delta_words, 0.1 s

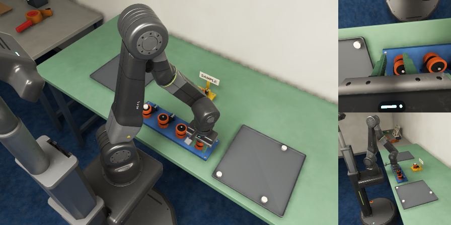R 130 890 545, 0 100 1, -81 -1 58, 38. Base. Camera 982, 1 78 63, 100 -1 0

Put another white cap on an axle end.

R right 38 down 6 near 36 tipaway 0 B500500500
